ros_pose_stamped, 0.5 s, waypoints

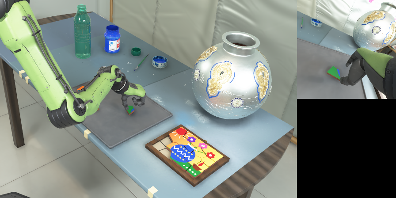R 448 -405 54, 13 2 -99, 71 -70 8, 26, tips 15 18 125, 15 75 125, 6 43 74, -10 40 66. Base. Camera -664 -818 932, 78 25 -58, 35 -93 8
pose: {position: {x: 0.4477, y: -0.4050, z: 0.0541}, orientation: {x: 0.921, y: 0.384, z: 0.065, w: 0.015}}
gripper: {position: 0.0258}
thumb: {thumb_x: 0.0148, thumb_y: 0.0183, thumb_z: 0.1246}
index: {index_x: 0.0149, index_y: 0.0749, index_z: 0.1254}
middle: {middle_x: 0.0064, middle_y: 0.0433, middle_z: 0.0742}
ring: {ring_x: -0.0103, ring_y: 0.0399, ring_z: 0.0664}
base: {forward: 0.0000, left: 0.0000, turn_left: 0.000}

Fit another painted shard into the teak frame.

pose: {position: {x: 0.4625, y: -0.3846, z: 0.0496}, orientation: {x: 0.926, y: 0.372, z: 0.065, w: -0.007}}
gripper: {position: 0.0259}
thumb: {thumb_x: 0.0149, thumb_y: 0.0181, thumb_z: 0.1246}
index: {index_x: 0.0148, index_y: 0.0747, index_z: 0.1255}
middle: {middle_x: 0.0060, middle_y: 0.0434, middle_z: 0.0744}
ring: {ring_x: -0.0103, ring_y: 0.0399, ring_z: 0.0657}
